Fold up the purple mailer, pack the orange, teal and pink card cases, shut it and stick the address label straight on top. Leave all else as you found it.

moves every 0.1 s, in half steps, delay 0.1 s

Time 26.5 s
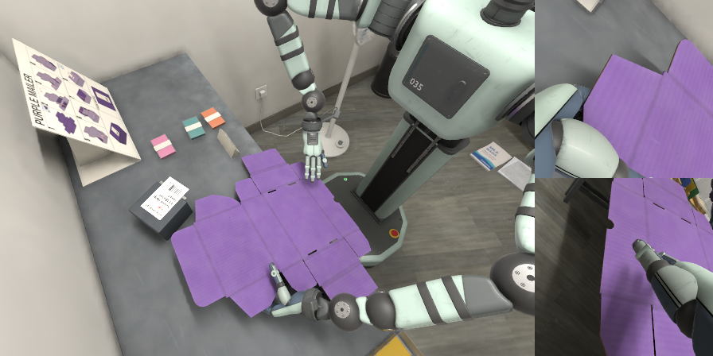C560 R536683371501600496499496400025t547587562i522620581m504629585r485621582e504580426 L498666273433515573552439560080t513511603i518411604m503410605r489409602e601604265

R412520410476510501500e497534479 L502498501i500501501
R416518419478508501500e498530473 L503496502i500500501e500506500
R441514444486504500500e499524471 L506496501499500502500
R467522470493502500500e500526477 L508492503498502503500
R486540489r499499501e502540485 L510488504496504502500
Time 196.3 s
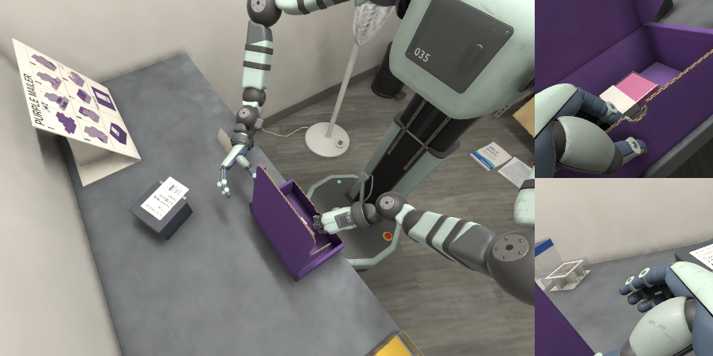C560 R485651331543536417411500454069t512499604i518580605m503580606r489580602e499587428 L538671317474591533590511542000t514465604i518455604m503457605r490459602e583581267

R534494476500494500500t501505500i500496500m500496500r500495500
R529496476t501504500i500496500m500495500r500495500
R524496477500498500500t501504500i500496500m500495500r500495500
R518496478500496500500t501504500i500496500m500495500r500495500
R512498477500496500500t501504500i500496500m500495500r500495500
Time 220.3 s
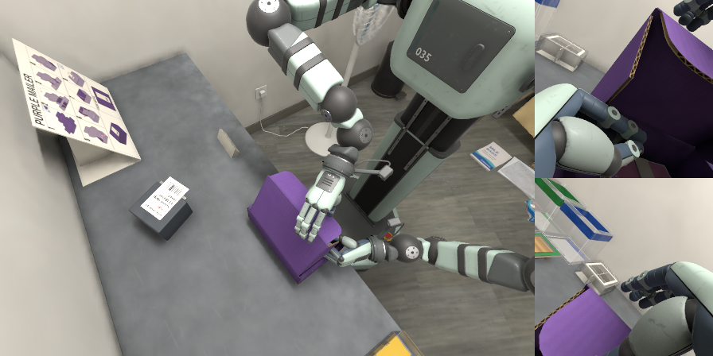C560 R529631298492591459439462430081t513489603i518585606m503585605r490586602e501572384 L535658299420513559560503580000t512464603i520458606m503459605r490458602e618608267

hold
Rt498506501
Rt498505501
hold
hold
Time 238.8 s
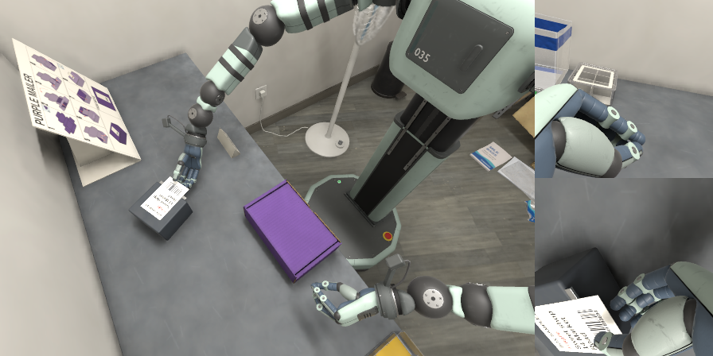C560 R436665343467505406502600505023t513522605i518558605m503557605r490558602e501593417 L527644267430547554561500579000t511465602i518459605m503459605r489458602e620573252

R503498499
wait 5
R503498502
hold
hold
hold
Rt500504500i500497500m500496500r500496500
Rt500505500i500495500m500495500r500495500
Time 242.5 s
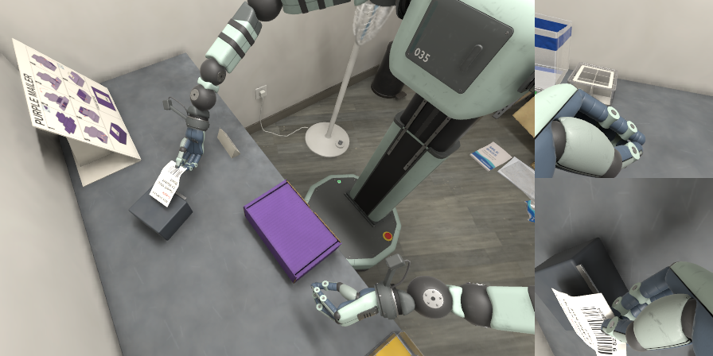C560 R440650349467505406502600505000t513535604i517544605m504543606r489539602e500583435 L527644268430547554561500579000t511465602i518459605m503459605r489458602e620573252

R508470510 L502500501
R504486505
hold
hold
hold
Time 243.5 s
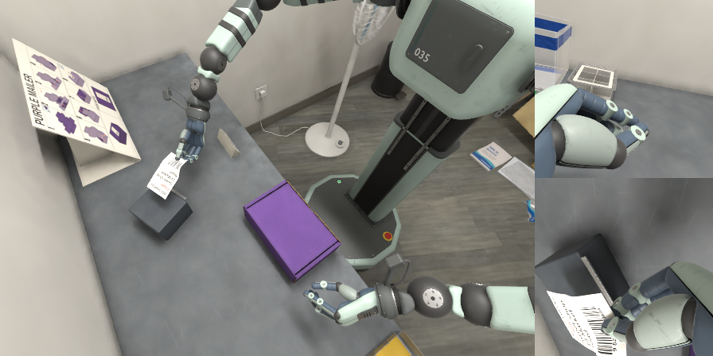C560 R441646350467505406502600505000t513535604i517544605m504543606r489539602e500581438 L527644268430547554561500579019t541449593i523413605m501422612r487435607e620573252

Lt505466468i500467477m503453478r499444476
Lt499477478i500488488r500471482
Lt495487489m501492492r501489491
Li500499499m500495495r500495495
R517498511502502501500 L506502506496506500500t500499500m500496496
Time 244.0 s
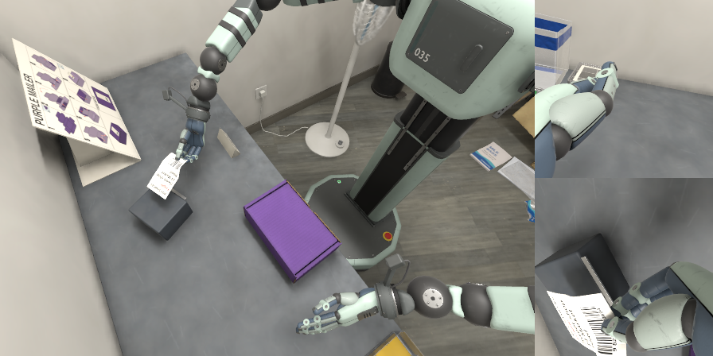C560 R441646350467505406502600505000t513535604i517544605m504543606r489539602e500581438 L527644268430547554561500579025t547415561i523381583m504374589r485381585e620573252

R541500528502506501500 L510510514486516500500t497499501
R566502549503508502500t499511496m500496498 L518516521474528500500t502500500i500499499
R584502562503508502500 L523522524466536502500t502500501e494506501
R591502565503508502500 L522524521460542503500t502499501i500499499
R593502563503510502500 L523526519455548500500i500499499
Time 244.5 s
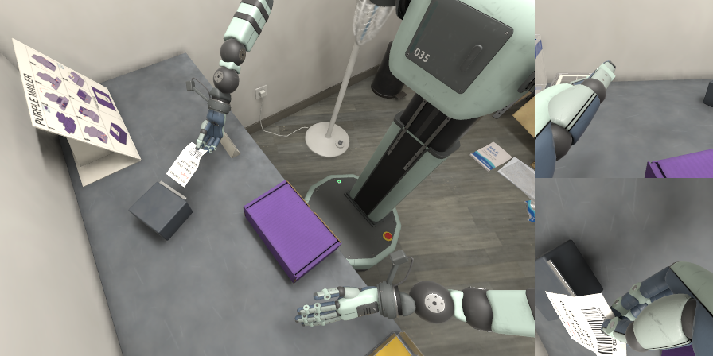C560 R456647361461507408501600507000t513535604i517544605m504542605r489539602e505578450 L531649272442558557577515562026t548414562i523380582m504371586r485379582e620574252

R585502556503510502500 L518524513451554500500t498499500
R575502545504510500500 L515524510448558500500
R580500520504510500500 L511518509447558502500
R595500484503508502500 L506512506447558502500
R608500450503508502500 L502508504448554500500
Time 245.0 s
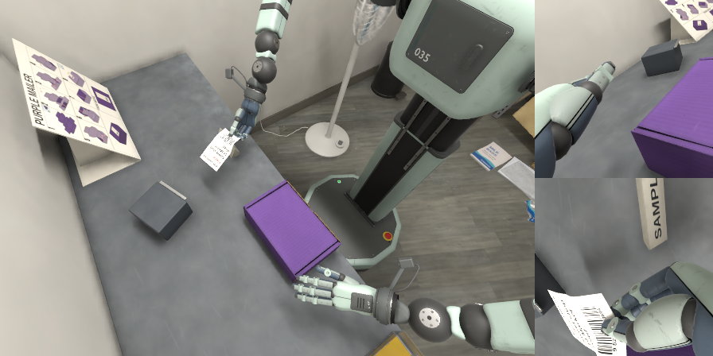C560 R481647371452510413501599512000t513535604i517544605m504542605r489539602e514575464 L536656275472586543595532497025t547413562i523379581m504371586r485379582e610568253

R613498422503510502500e474558448 L497502505452552501500
R604500410502510501500e470576424 L493498507457546501500
R587502408503510499500e472580406 L490496508462540500500
R574500405503510502500e477580391 L492496509469534500500
R571500403503510502500 L492494509477526499500
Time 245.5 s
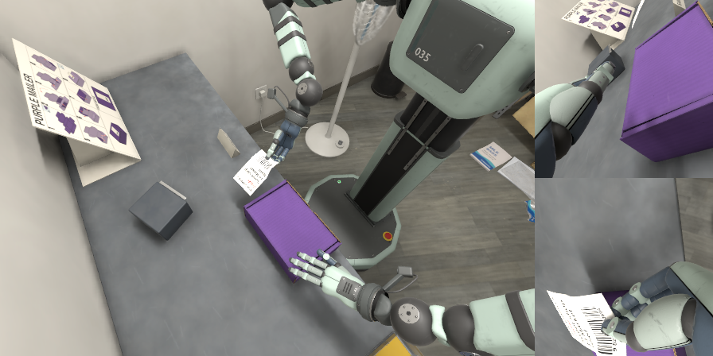C560 R504647350445512417501599514000t513535604i517544605m504542605r489539602e509589449 L534656275484597519585524452025t547413562i523379581m504371586r485379582e599559256

R571502403504508500500 L496494507484516499500
R567500405503508502500
R560500417503508502500 L503498502499502502500
R549500434502506501500 L502500501
R535502460 L502500504500500500500
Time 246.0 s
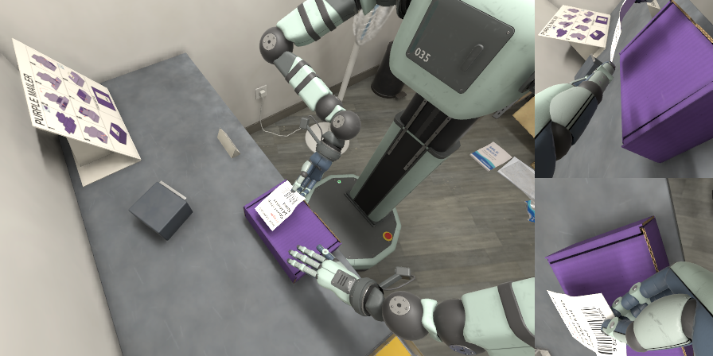C560 R521648324438514423501598518000t513535604i517544605m504542605r489539602e509606410 L533656276485598511579519442025t547413562i523379581m504371586r485379582e594555258

R517500485
hold
R501498506500500500500
hold
hold
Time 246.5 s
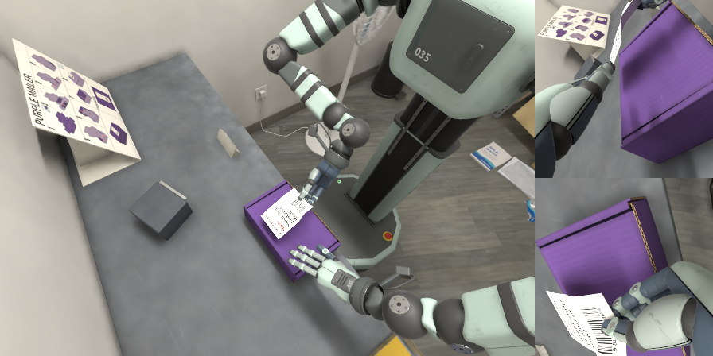C560 R523648322438514423501598518000t513535604i517544605m504542605r489539602e510607407 L533656276485598511579518442025t547413562i523379581m504371586r485379582e594555258

R502500501
L502498501
L502498501
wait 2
R503506502 L494502513
R502516504 L487504527
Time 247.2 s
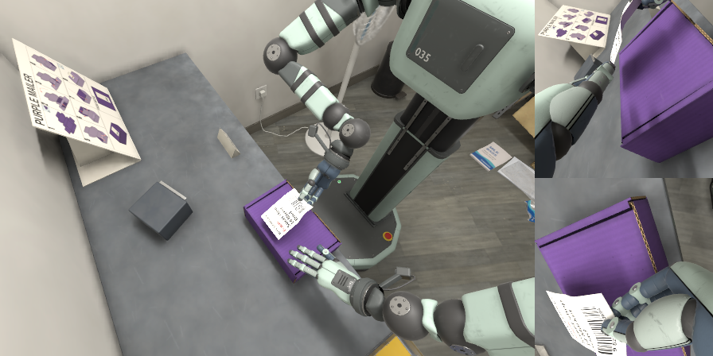C560 R523648322438514423501598518000t513535604i517544605m504542605r489539602e510607407 L533656276485598511579519442025t547413562i523379581m504371586r485379582e594555258

R502522504499500502500 L480508539
R502522504 L477508544
R502520504497500501500 L477510544
R502518504 L479512544e478516512
R502514501 L482514543e482520510
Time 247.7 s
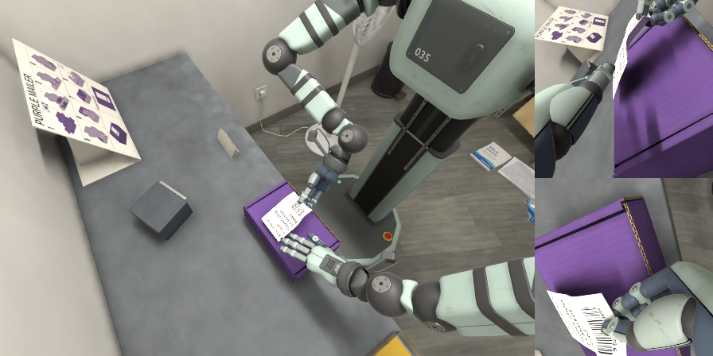C560 R523654322438513423500599517000t513535604i517544605m504542605r489539602e509605404 L527659286485598511579518442025t547413562i523379581m504371586r485379582e587558261

R503512502 L484518540e477520514
R502510504 L488524537e474526514
R502510504 L490528534
R501506503 L497526524t499500500
R502504501 L500524514t500499500
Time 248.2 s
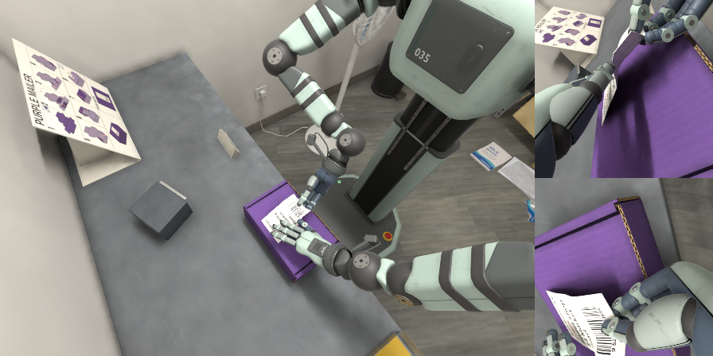C560 R523657322438513423500599516000t513535604i517544605m504542605r489539602e509606404 L524664295485598511579518442025t547413562i523379581m504371586r485379582e583563264

L501524506
R502504501 L502522504
R501504503 L503520502i499502502
L503518502
R502504501t498513495i500494498m499499499 L502512501t501501501i499502502m500501501
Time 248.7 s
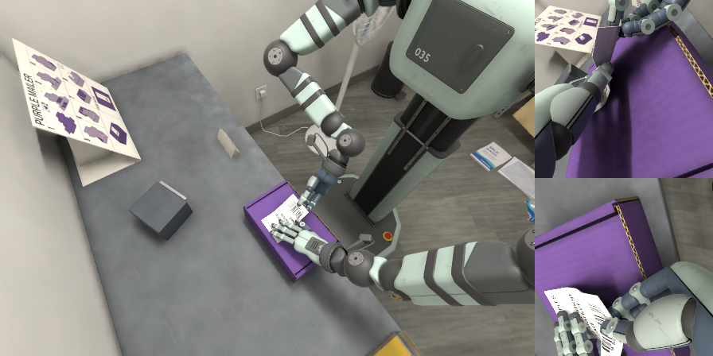C560 R523657322438513423500599517000t513533605i517543605m504541605r489539602e510607404 L524671297484598511579520442025t546412561i522379581m504370584r485378582e581569266

Lt501501502i500501500
hold
Lt501502503m499502503
Lm499503503
L508506495t501502503i501500500
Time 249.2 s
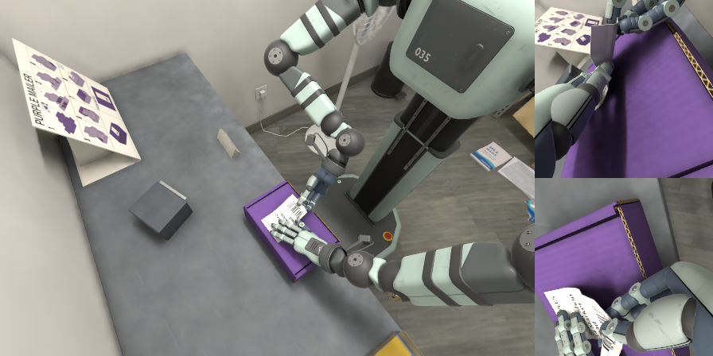C560 R523657322438514423500598517000t513533605i518544605m503541605r489539602e510607405 L523671297484598512579520442025t547412561i522379580m504369583r485378582e581570266

L511506490i501499500m500502502
L517506485i500501502m500504504
L519506481t502502502i500501502m500503504
L520506480m500504505
L519506481i500502502
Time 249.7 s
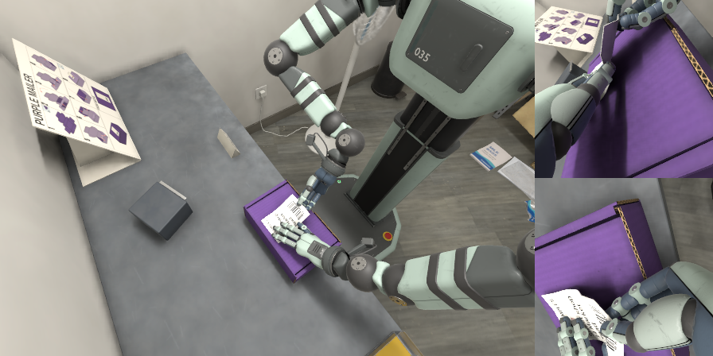C560 R523657322438514423500598517000t513533605i518543605m503540605r489539602e510607405 L525671295484598512579520442026t546413563i523378580m504369583r485378581e583569265

Rm500501500 L517506485i500503504m500505506
L513504487t499499499m499506507
Li500502502r500502502
Li500503503m499506507
L507504497t499499499i500501501m499506507
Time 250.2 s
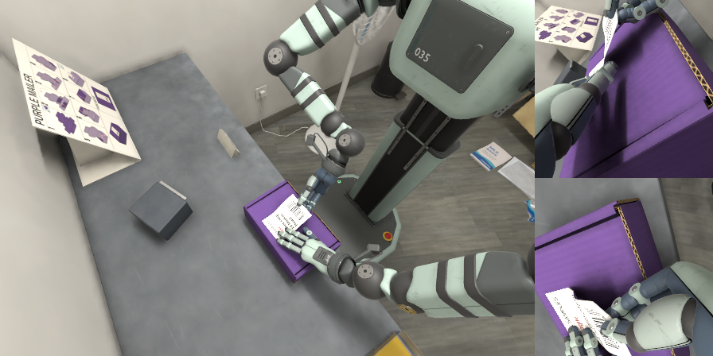C560 R523657322438513422500599517000t513533605i518543605m503540605r489539602e510607405 L527671292484598511579520442026t547413563i522380582m504370584r485378581e584569263

Lm499506506r500501502
Rt499510497i500496499m500500499 Li500500499r500501502
R502500501t499503499i500499500m500500499 Li501500498m499506506
R502498501t500499500i500501500m500501500 Li501500498m499506506r500501501
R503494502r500501500 Li501500498r499500500
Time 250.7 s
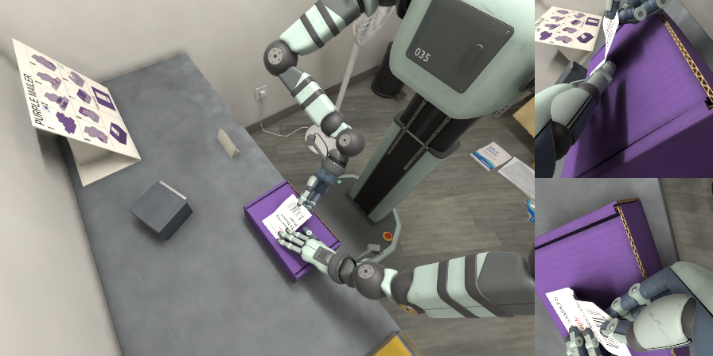C560 R523657322438513422500599517000t513533605i518544606m503541605r489539602e510607405 L528671292483598512579520442024t547413563i522381583m504371585r485378582e585569263

R503492502i500501499m500501500r500502500 Li501500497
R505490503t500499500m500501500 L507506497
R510492506t500497500i500502500m500503500r500504500 Li500500497m499506507r500501500
R523496512t500494500i500506500m500509500r500508500 Li500501498m499507507r500501501
R534496521t500492499i500510499m500513499r500512501 Li500500501m498507508
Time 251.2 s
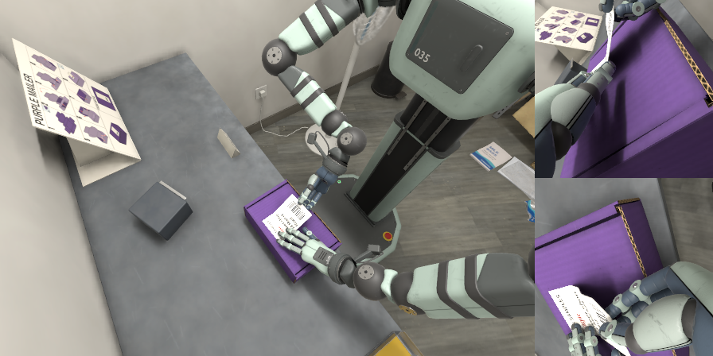C560 R524656323438513423500599517002t513531605i518547606m503544606r489541601e509605403 L528671291483598512578520441025t547413563i523381580m504370584r485378581e585569263

R539496527t500494499i499509498m501513498r500511501 Lr500502501
R537496528t500497500m501508498r500508501 Li500499501m496508508
R524498522502496501500t500499500i499502499m500501500r500504500
R504496519504488505500m500497500 Li499501502
R482494531513468513500i499499500 Li500500501r500499499
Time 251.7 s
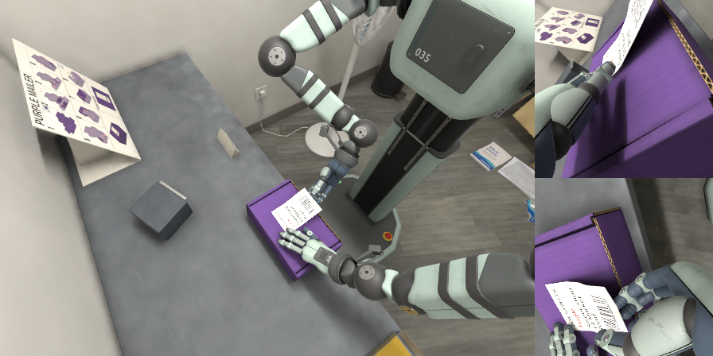C560 R532655328439513422499599517022t513524605i518558604m504558604r489554602e507596392 L528671291483598512578521441025t547413563i523380581m504371585r485379582e585569263

R467490545521448523500m500497500
R463490550525434528500i500498500 Lr501499499
R463492550526428533500i500498501 Lr501500501
R464494546521430537500i500498501e495410466 Lr500501502
R464492534517432541500i500498501e497452493 Lm497508508r500500501
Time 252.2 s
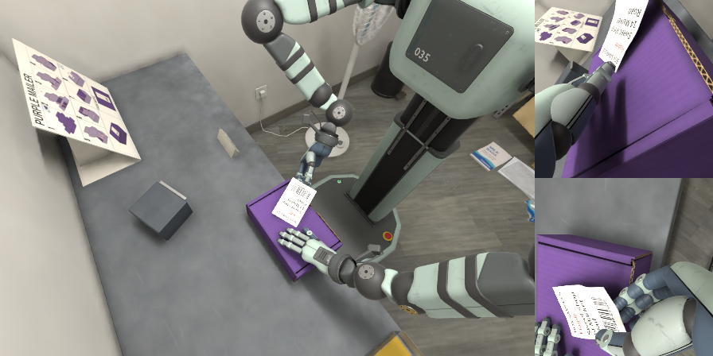C560 R525653338479520404468591526019t513524604i517557604m504554605r489555602e499573391 L528671292483598512578520441025t547413563i523380582m504371585r486378581e585569263

R471496520508436548500e495494516
R473496502498440556500i501499500e499520513
R473500487492444561500i501499500e497534524
R467500477491448567500e493532538
R463500472490452572500e493530541
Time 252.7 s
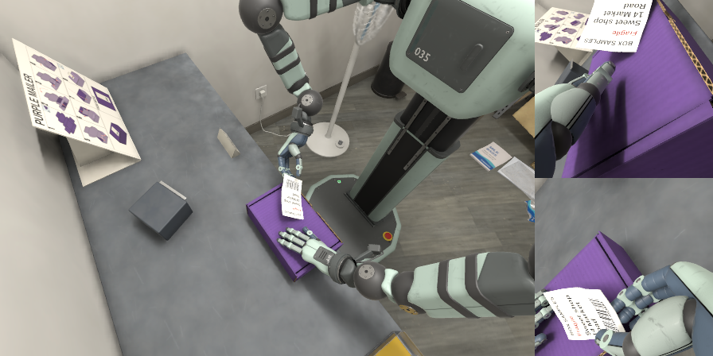C560 R518652341524527407422563498018t513524604i518555605m504554605r489555602e498571394 L528671292483598512578520441025t547413563i523380582m503371585r485378582e585569263

R462500471489456569500e496526536 Lm498508509
R470502476492466554500e500520519
R481506485496478536500e501516513
R493514489498490518500e501518513 Lm498507507
R500524493e504524509 Lm498507507
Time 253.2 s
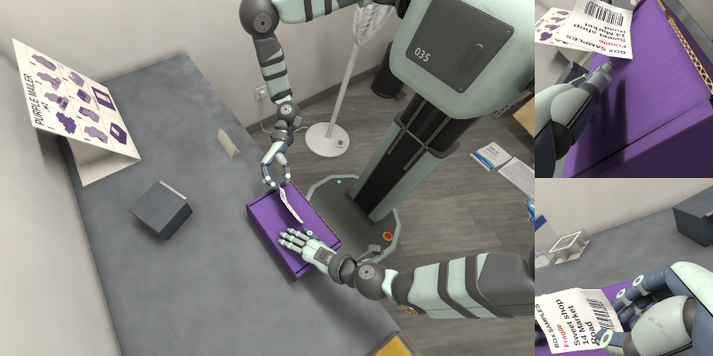C560 R510653335540537416408514463018t513524604i518554605m504554605r489555602e497579402 L528671291483598512578521441025t547413563i523380582m504371586r485378582e585569263

R505526496i500501500
R505524496
R505514496 Lm498508508
hold
Lm498508508
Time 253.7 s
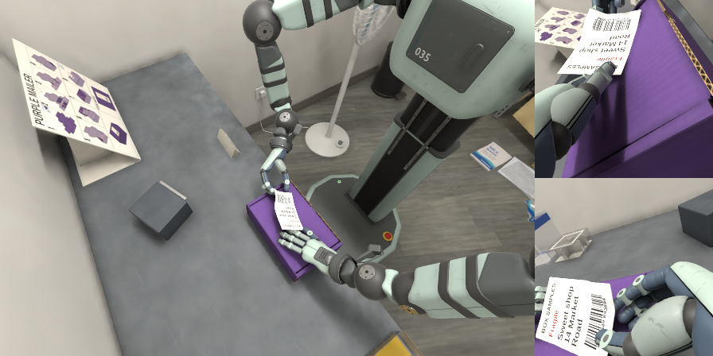C560 R510658333539537416408512463018t513524604i518555605m504554605r491553602e498583402 L528671292483598512578521441025t547413563i523380582m503371586r485378582e585569263

Rr499502501
hold
Rr498503501 L508502491
L513498482
Rr498504501 L517496473
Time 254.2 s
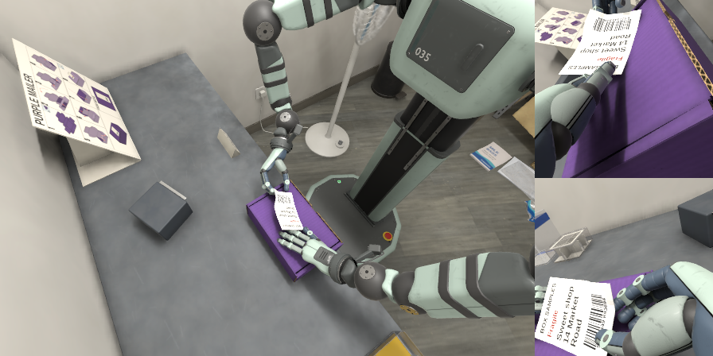C560 R510658333539538416408512463018t513524604i518555605m504554605r491553602e498583402 L528671291483598512578520441024t547413563i523380582m503372586r485378582e585568263

L521494466
R504506500500500496500r497504501 L527492458
R504502500499502494500 L530492453
R505492503494506484500r497504501 L526490455m500505504
R505480508488512474500i499499500r497504501 L519488462
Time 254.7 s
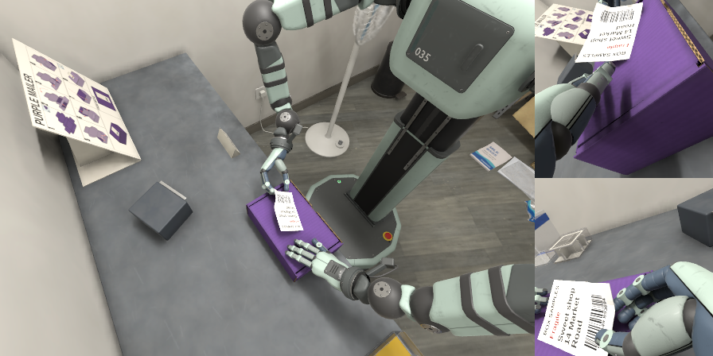C560 R510658333539537415408513463018t513524604i518555605m504554605r490554602e498583402 L534669282484598511579519441022t547413563i523380582m502376591r485378582e590566260

R505468510486520465500 L512482470499506497500m501502502
R507462511485524460500r500500501e495496535 L506476475500512500500m501496496
R510464511487524461500r502498500e495498544 L498470473500520500500m501493494
R512470510493524462500r502497499e496494533 L493466470500528500500m501493493
R517476506498528458500e495488516 L488466471500534500500
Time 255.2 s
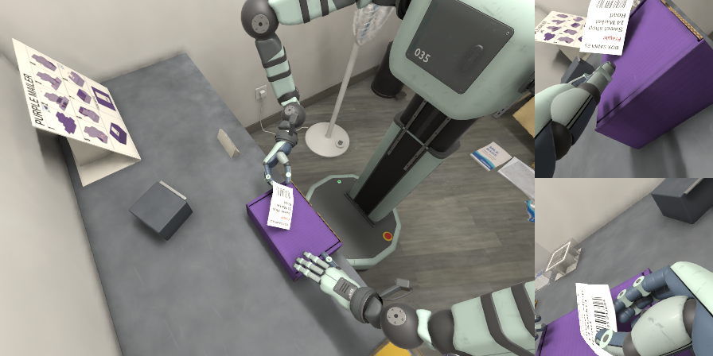C560 R511650335531516406410537477018t513524604i517554605m504554605r488557603e497583410 L536664273486598512574519435022t547413563i523380582m503376590r485378582e593563258

R522480502503530454500i501501500 L487470473500534500500
R523484501505526458500 L488474478500528500500
R521486501504522467500 L491478485500522500500
R513492501503514481500 L495486492500514500500
R506496502
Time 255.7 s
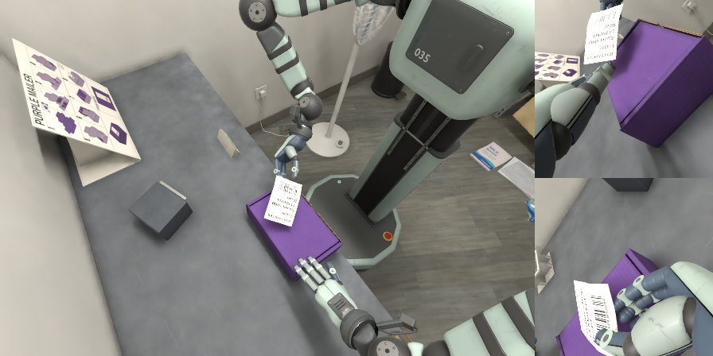C560 R515645335511511401427568499018t513524604i518555605m504554605r489555602e496579412 L533657266490598516553519418024t547413563i523380582m504372586r485378582e590564260

hold
hold
L501498503
hold
hold
R501502503
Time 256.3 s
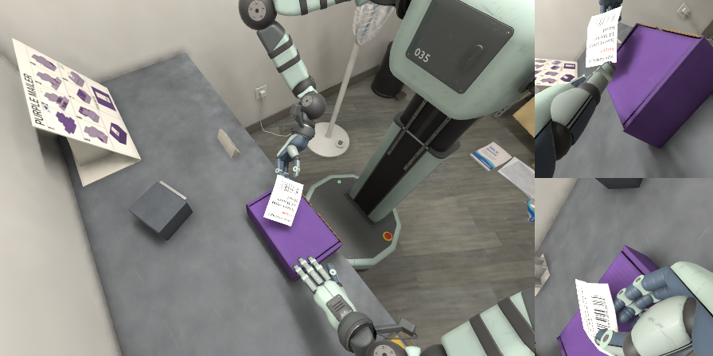C560 R516644335509511401429570501018t513524604i518555605m504554605r489555602e496579412 L532656266490598516551519416024t547413563i523380582m504372586r485378582e589565260

hold
Ri500499500
R503498502
hold
hold
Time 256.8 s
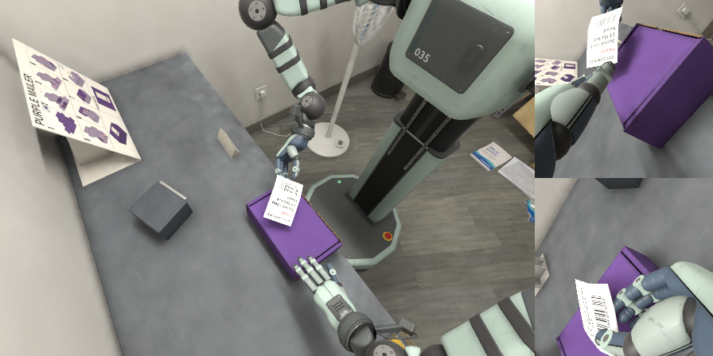C560 R516644335509511401429570501018t513524604i518555605m504554605r489555602e496579412 L532656266490598516552519416024t547413563i523380582m504372586r485378582e589565260

hold
B499500500
B491500500
Ri499501500 B477500500
B464500500
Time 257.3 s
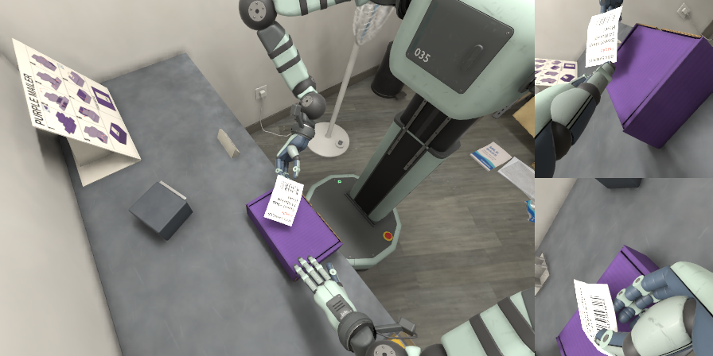C560 R516645335509511401429570501018t513524604i518554605m504554605r489555602e497579412 L533656266491598516552519416024t547413563i523380582m504372586r485378582e591564261

B459500500
B466500500
B482500499
Ri501500500
hold
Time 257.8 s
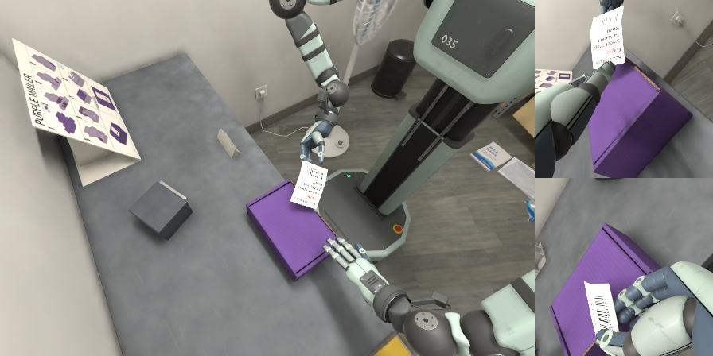C560 R533643347509510401428570501018t513524604i517555605m504554605r489555602e511579422 L550654277489598515551519416024t547413563i523380582m504372586r486378582e605565270

hold
hold
hold
hold
hold
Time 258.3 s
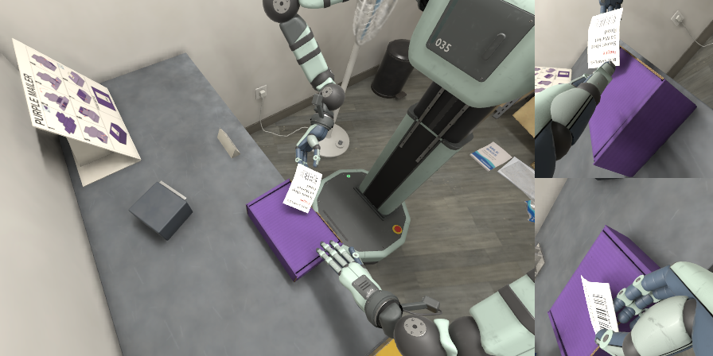C560 R530644345509511401429570501018t513524604i518555605m504554605r489555602e511579421 L547656275490598516551519416024t547413563i523380582m504372586r485378582e604564269

hold
Ri500499500
hold
hold
hold
